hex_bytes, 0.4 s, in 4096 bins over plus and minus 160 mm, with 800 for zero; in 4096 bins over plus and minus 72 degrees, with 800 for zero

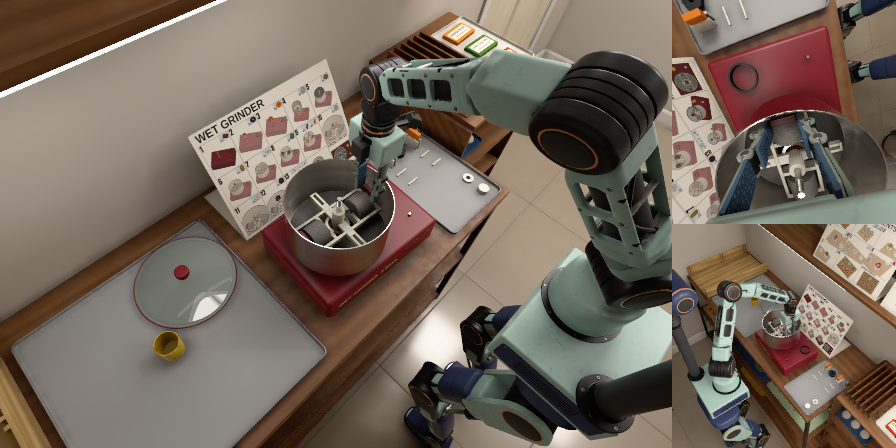R 102 719 567, 1 100 0, 65 -1 -76, 38. Base. Camera 926, 3 84 54, 100 -4 0

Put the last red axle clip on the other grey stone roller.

80E7FF885800800800CFF800800800
